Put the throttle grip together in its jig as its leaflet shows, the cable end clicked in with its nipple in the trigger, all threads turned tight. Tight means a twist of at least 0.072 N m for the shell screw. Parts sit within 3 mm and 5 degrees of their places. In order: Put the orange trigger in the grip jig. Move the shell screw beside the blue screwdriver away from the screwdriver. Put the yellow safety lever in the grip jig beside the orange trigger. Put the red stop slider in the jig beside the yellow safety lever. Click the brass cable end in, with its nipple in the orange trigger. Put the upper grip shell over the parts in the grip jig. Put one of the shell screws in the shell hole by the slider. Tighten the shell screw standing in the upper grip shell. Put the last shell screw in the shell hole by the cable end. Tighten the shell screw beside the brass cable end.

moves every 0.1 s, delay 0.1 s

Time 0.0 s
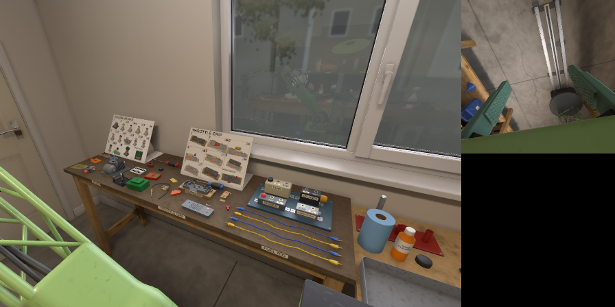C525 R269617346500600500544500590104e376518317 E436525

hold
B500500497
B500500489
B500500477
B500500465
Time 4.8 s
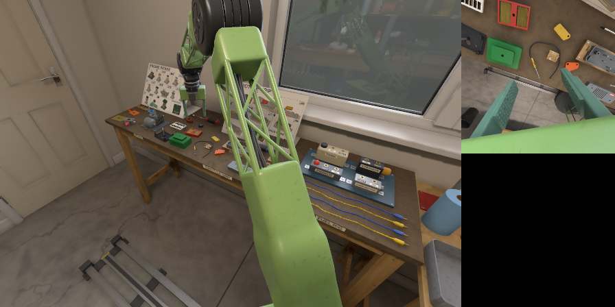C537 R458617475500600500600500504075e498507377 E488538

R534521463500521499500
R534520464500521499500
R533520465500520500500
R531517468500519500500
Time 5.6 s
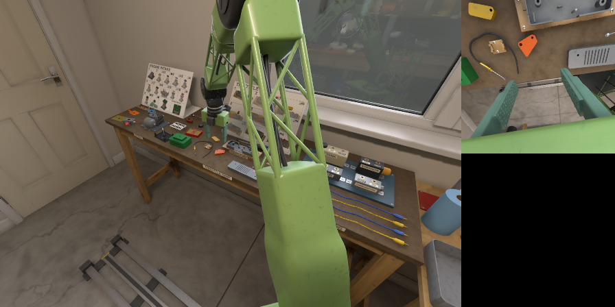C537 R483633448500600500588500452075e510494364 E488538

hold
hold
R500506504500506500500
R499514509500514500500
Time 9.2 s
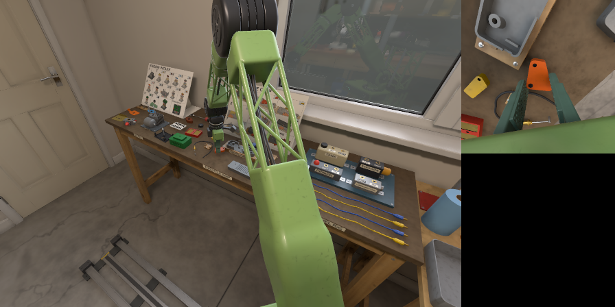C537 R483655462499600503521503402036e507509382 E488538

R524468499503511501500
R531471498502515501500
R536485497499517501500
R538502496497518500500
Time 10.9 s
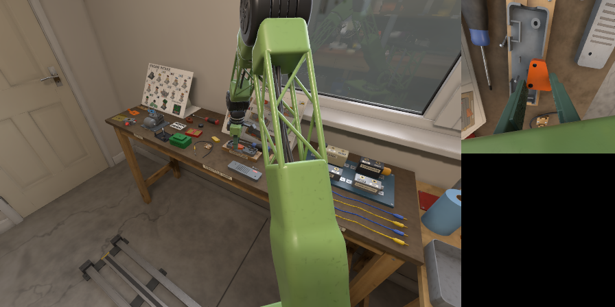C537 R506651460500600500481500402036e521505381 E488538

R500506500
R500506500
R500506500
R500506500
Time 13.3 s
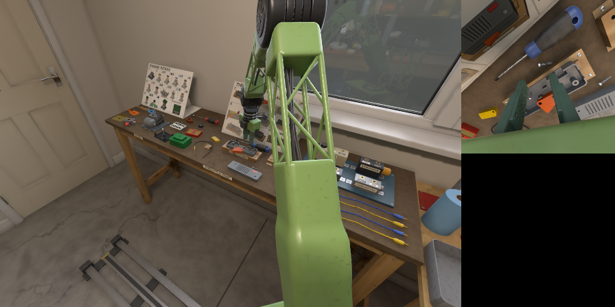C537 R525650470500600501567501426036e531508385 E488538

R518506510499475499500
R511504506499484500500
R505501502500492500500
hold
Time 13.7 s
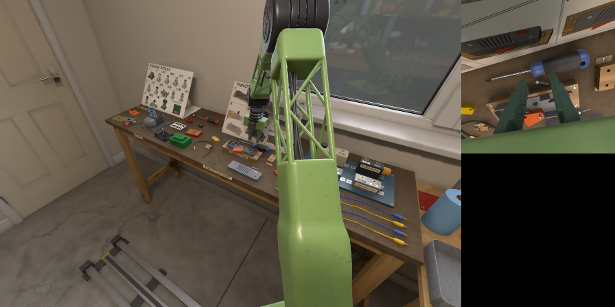C537 R530652473500600500585500447036e534510388 E488538

hold
hold
R498503497
R496505494
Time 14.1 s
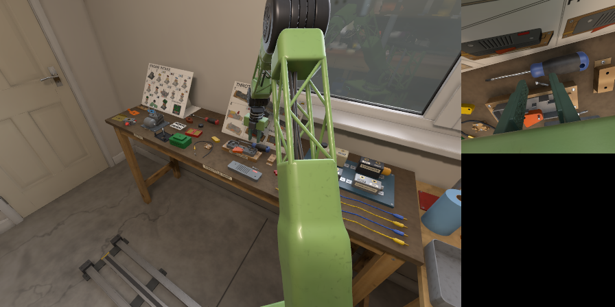C537 R530652473500600500585500447036e534510388 E488538

R494509490
R493511488
R494509489
R495506492
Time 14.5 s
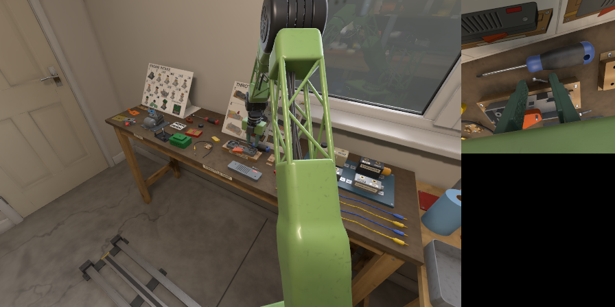C537 R527656468500600500584500446036e533510388 E488538

R497503496
hold
hold
hold
R500501500
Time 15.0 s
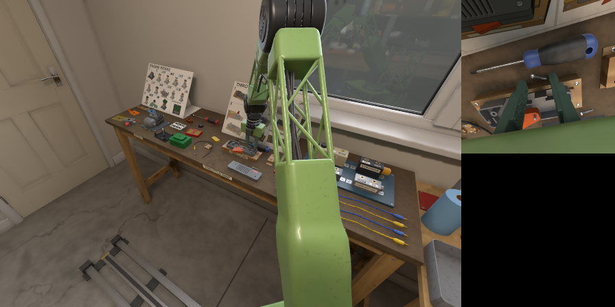C537 R526657467500600500584500446036e532510388 E488538

R500503500
R500505500
R500505500
R500505500
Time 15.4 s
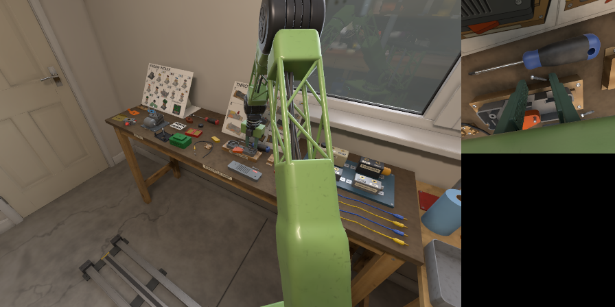C537 R526659467500600500584500446036e532511389 E488538

R500506500
R500506500
R500506500
R500506500
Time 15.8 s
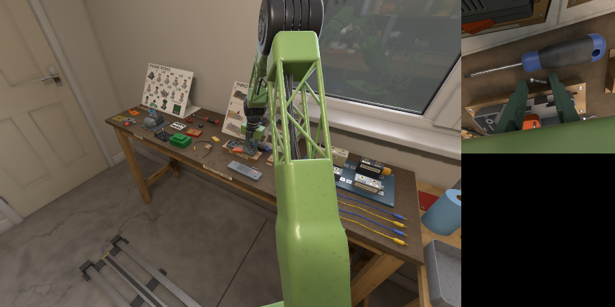C537 R526661467500600500584500446036e532512390 E488538

R500506500
R500504500
R500502500
hold
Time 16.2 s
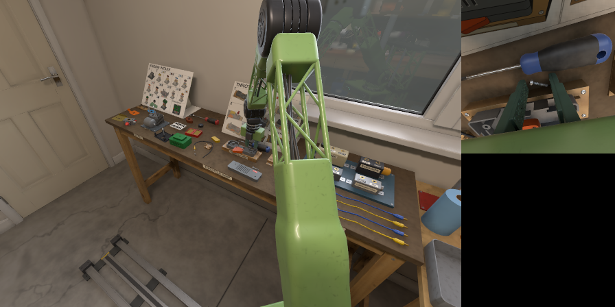C537 R526663467500600500584500446036e532513391 E488538

hold
R500501500
R500502500500500500488
R500502500
hold
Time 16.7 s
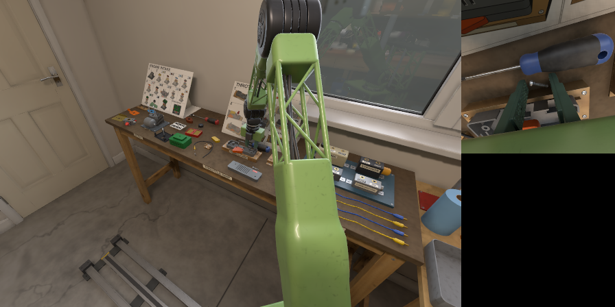C537 R526664467500600500584500446029e532513391 E488538

R500501500
hold
hold
hold
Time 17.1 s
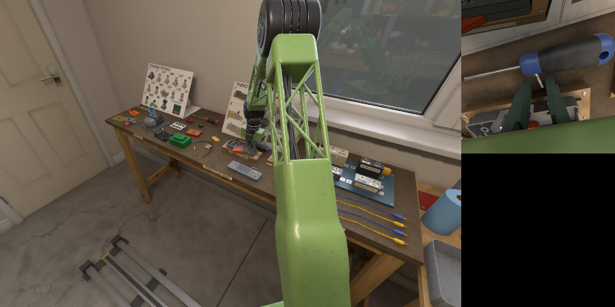C537 R526664467500600500584500446024e532513391 E488538

hold
R500501500500500500489
R501503500
R501503500
R500502500
R500502500500500500487
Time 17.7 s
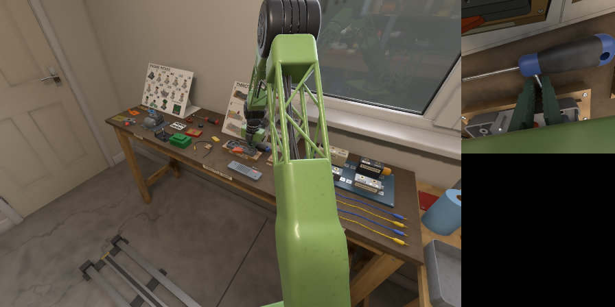C537 R527664467500600500584500447013e532514392 E488538

hold
hold
hold
hold
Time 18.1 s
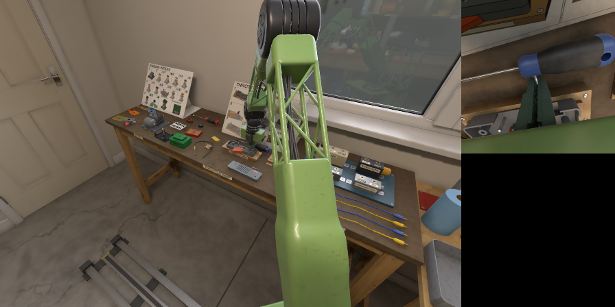C537 R527665467500600500584500447002e532514392 E488538

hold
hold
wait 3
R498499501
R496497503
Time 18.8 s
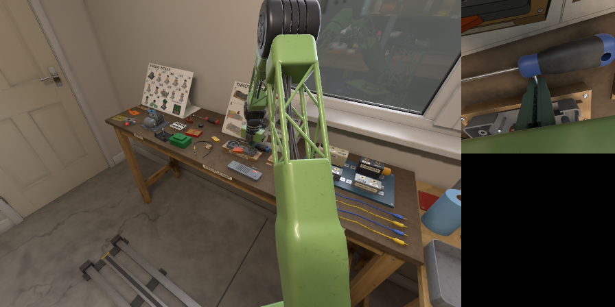C537 R527665467500600500584500447002e532514392 E488538

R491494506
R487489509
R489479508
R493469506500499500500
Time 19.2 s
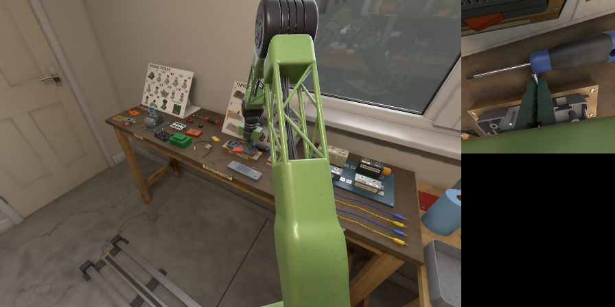C537 R522661470500600500585500447004e529513390 E488538

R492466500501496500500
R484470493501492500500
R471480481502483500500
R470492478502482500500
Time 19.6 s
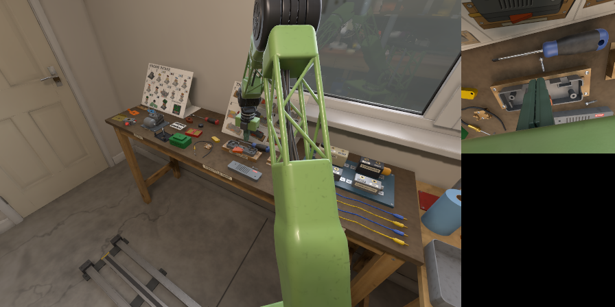C537 R517648469500600501589501455000e526505382 E488538

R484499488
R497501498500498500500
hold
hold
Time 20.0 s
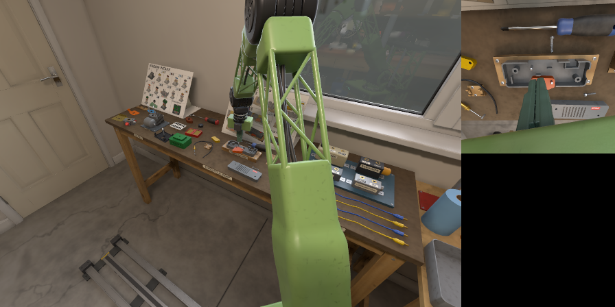C537 R510647464500600503594501467000e523504380 E488538

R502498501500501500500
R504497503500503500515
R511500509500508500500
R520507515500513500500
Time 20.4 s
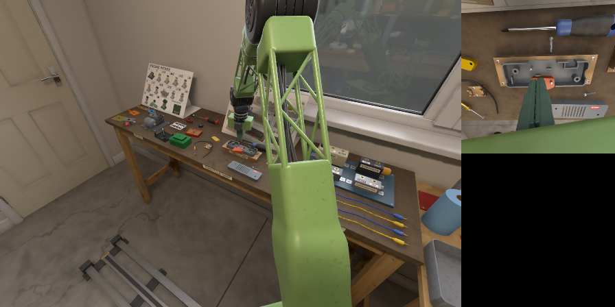C537 R512646465500600503593501464000e525504380 E488538

R526516519499516501500
R527520520498518501500
R522518516498515500500
R514512510498509500500
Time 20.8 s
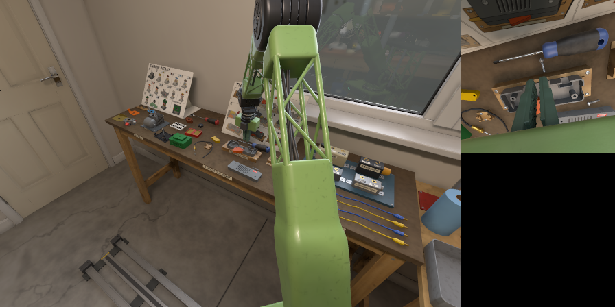C537 R522653473500600501582501442015e530511389 E488538

R507505505499504500500
hold
hold
hold
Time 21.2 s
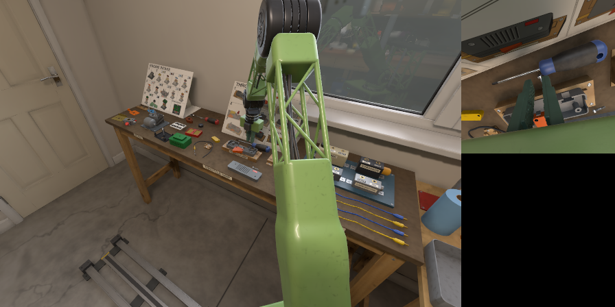C537 R525655475500600500578500438015e532513391 E488538

R499502498500508500504
R498502495501516500500
R497504494501520500500
R497506494500521500500
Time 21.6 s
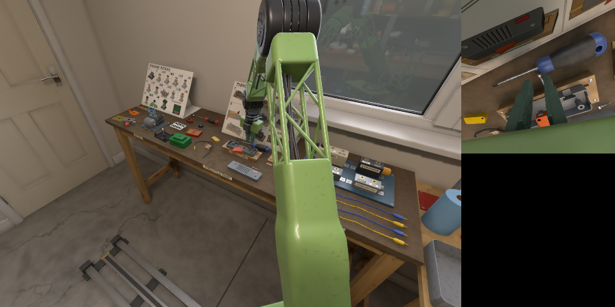C537 R525655474500600500570500429019e531512390 E488538

R498511496500515500500
R499513498
R500511500500501500500
R500508500
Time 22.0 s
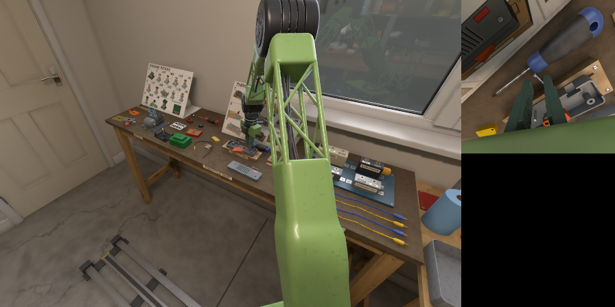C537 R524660472500600500554500416019e530514392 E488538

hold
R500501500
hold
hold
hold
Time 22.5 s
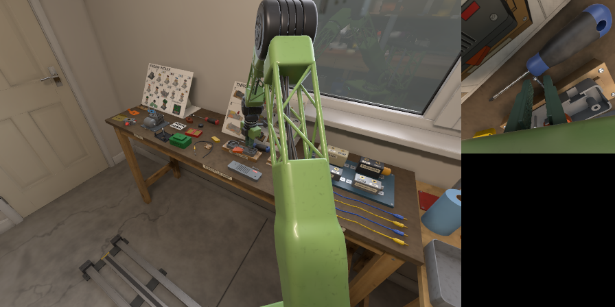C537 R524662472500600500554500416019e530515392 E488538

R499501500
R499503500
R500505500
R500505500
R500505500
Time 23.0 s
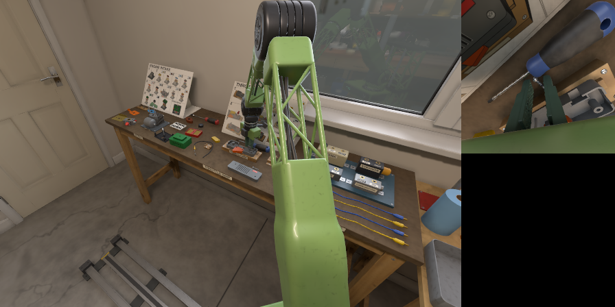C537 R524663472500600500554500416019e530515393 E488538

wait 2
R500500500
hold
R500501500
R500502500
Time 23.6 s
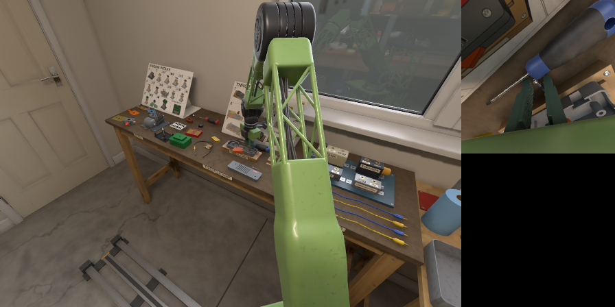C537 R524664472500600500554500416019e530516394 E488538

R500502500499500500493
hold
R500503500
hold
hold
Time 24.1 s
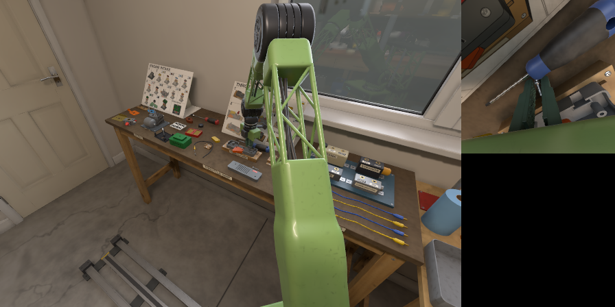C537 R524665472500600500554500416012e530516394 E488538

R500502500500500500495
hold
R500501500
hold
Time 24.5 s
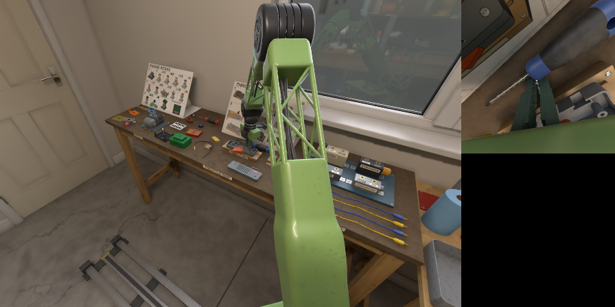C537 R524665472500600500554500416008e530516394 E488538

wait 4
R499498500
R498495501
R498487501
R497479501
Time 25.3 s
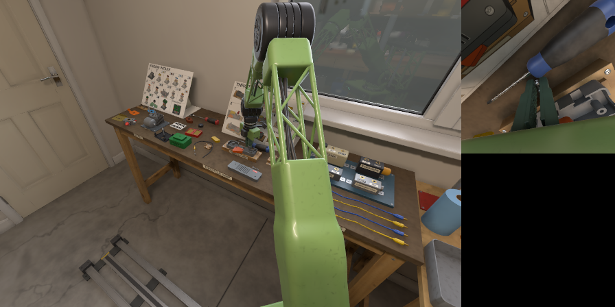C537 R523662472500600500554500416008e530515393 E488538

R497471501
R495469500500498500500
R486473492501489500500
R475480483502480500500
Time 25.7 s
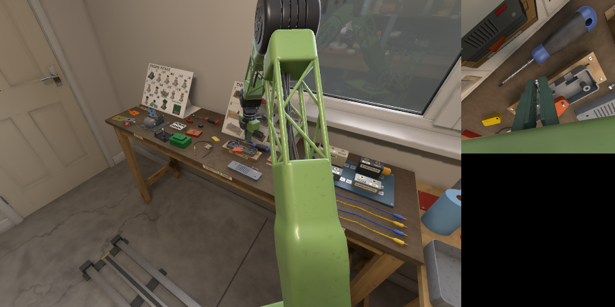C537 R520650471500600500559500420008e528509386 E488538

R464489473502470499500
R457499466502462499500
R455507462501459500500
R460512464501462500500
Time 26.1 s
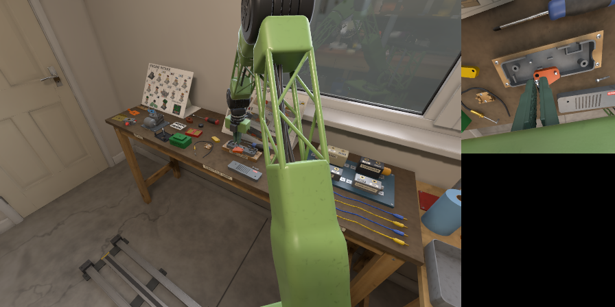C537 R503649458500600503592502460008e519502377 E488538

R470521475499470499500
R481528485498480499500
R491530494498489500500
R497525498498495500500
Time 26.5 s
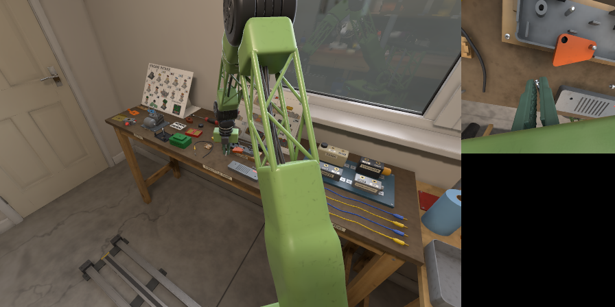C537 R493659450500600502600500492008e512505379 E488538

R499518500
R500511501
R500503499
R500502500
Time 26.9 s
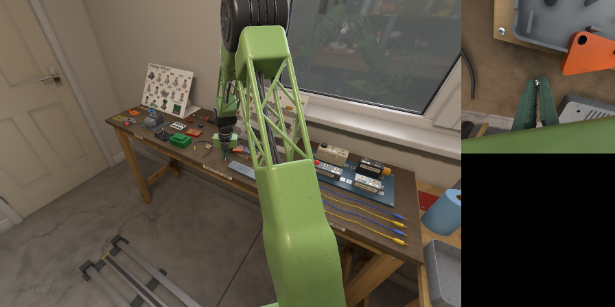C537 R493664450500600501600500494008e511509383 E488538

hold
hold
R500500500500500500508
hold
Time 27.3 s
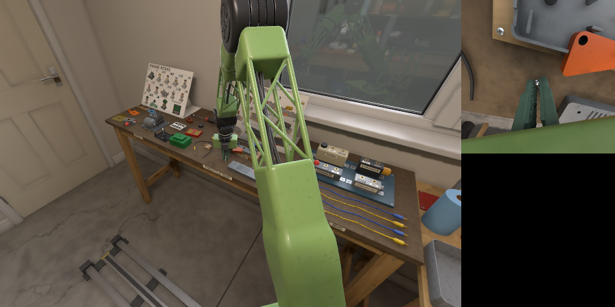C537 R493665450500600501600500494010e511509383 E488538

hold
hold
hold
R501498500
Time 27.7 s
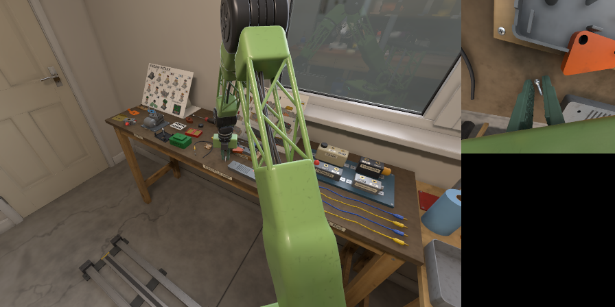C537 R493664450500600501600500494015e511509383 E488538

R501494501501500500500
R500486501502500500500
R499480503503499501500
R496476510503495500500
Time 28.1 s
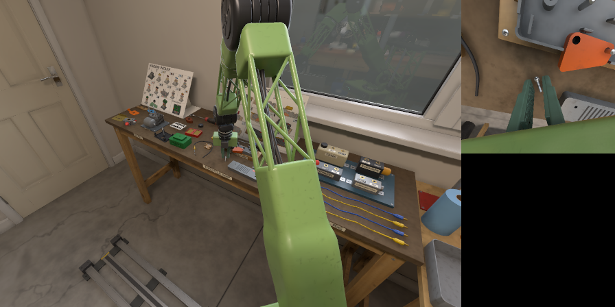C537 R493659451499600503600501494016e512505379 E488538

R493474520501490499527
R488473534499483498500
R485474544498477498500
R482487549496474497500
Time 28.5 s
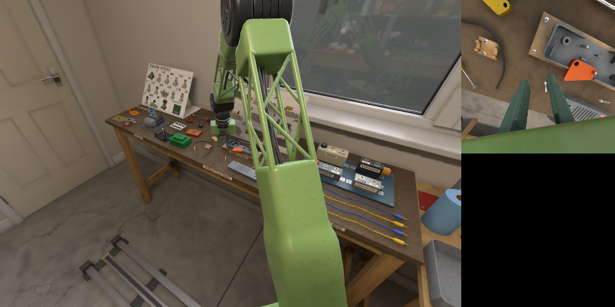C537 R488647464501600503598499518043e510506380 E488538

R482502549493474496500
R483519548492475497500
R486528543492477497500
R490526532493483498500
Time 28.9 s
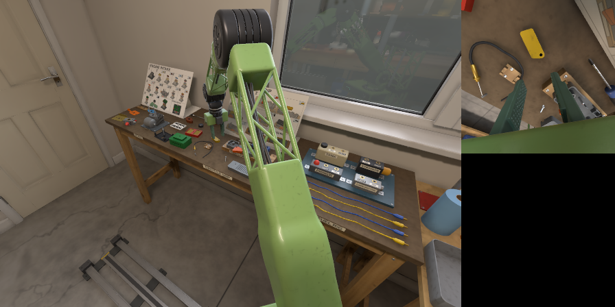C537 R482651482505600494587498549043e506519392 E488538

R493518521495489499500
R497508510
hold
hold
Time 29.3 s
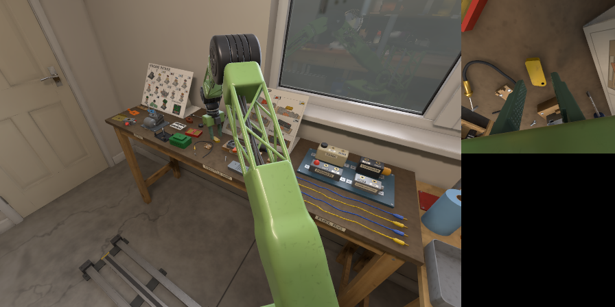C537 R480658490508599489579500561043e502533403 E488538

hold
R500505500
R500508500500499500500
R501511500
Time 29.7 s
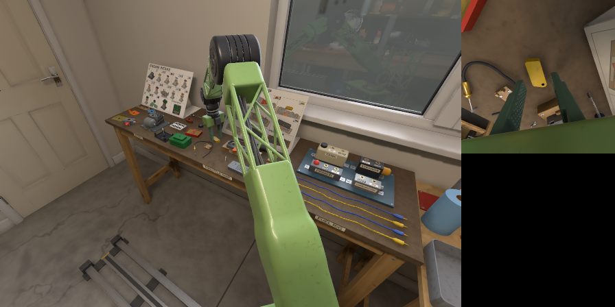C537 R480659490508599489579500561043e501534403 E488538

R501509499500500500473
R500506500
hold
R500500500
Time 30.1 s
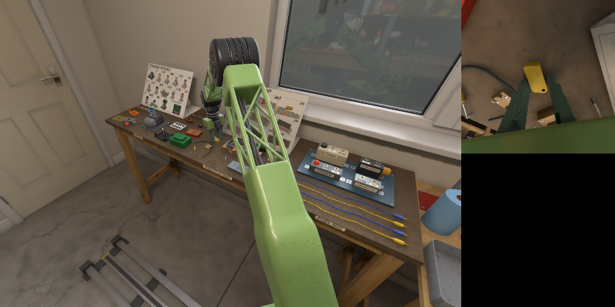C537 R480662490508599489579500561024e501535404 E488538

hold
hold
R500499500501500500491
R501496499501502500500
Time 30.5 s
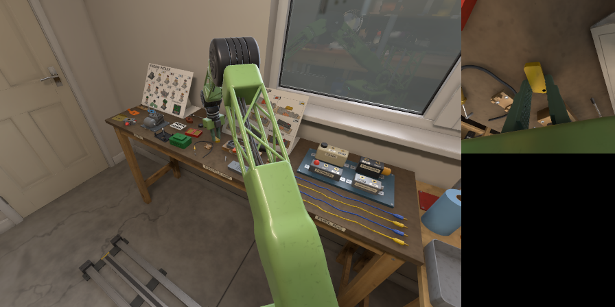C537 R480662490508599489579500561023e501535404 E488538

R503492498501507500500
R508487496503517500500
R512483492504528501500
R516481489504537502500
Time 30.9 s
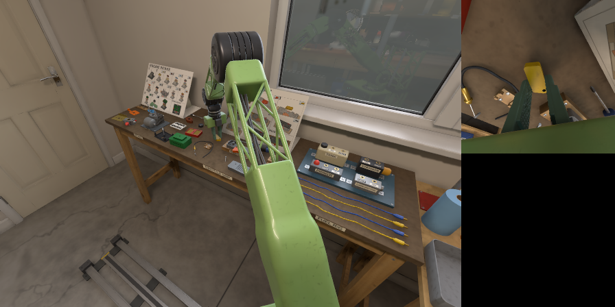C537 R483657488506600492592498540023e505529401 E488538

R519483488504543502500
R520483488504545502500
R521483487503546502500
R520485488502546503500
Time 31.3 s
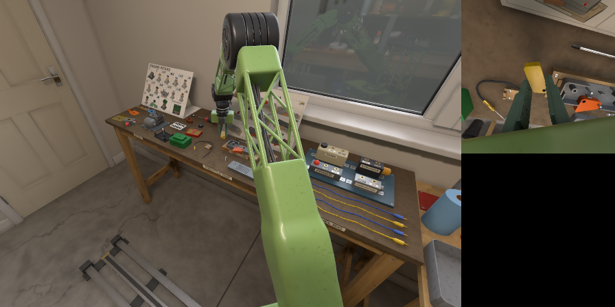C537 R491649482498600496597501475023e513518393 E488538

R520488488501546503500
R521492488500545503500
R520496488500545503500
R521499487499546503500
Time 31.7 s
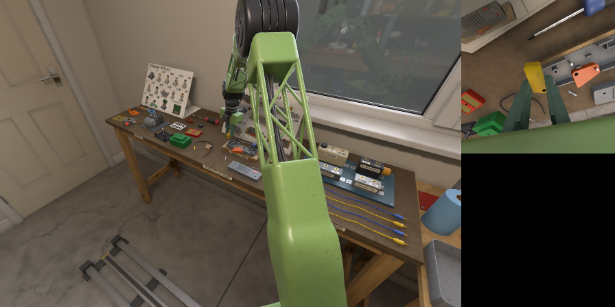C537 R500646477492600501559505419023e520511387 E488538

R520501487498546504500
R520501488498546504500
R520502488498544504500
R517504489497539503500
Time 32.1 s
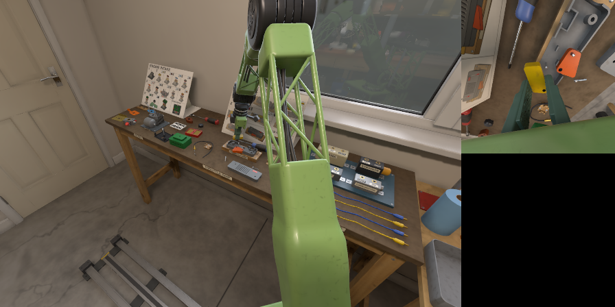C537 R509646472488599505494504400023e527506383 E488538

R515506492497532503500
R509508495498520502500
R504506497499509501500
R501504499499503500500
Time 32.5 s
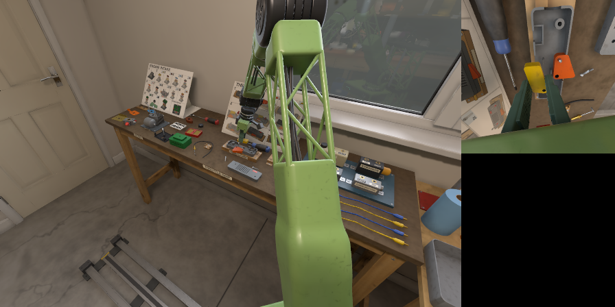C537 R513649469487599506462500407023e529506383 E488538

hold
R500500500
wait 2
R500501500500501499500
R500502500500502499500
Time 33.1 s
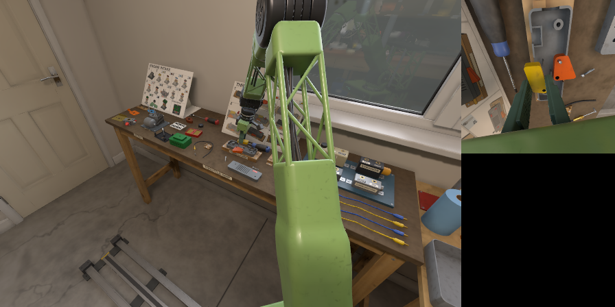C537 R513649469487599505461500408023e529506383 E488538

R500504500
R500505500500501500500
R500506500
R500506500
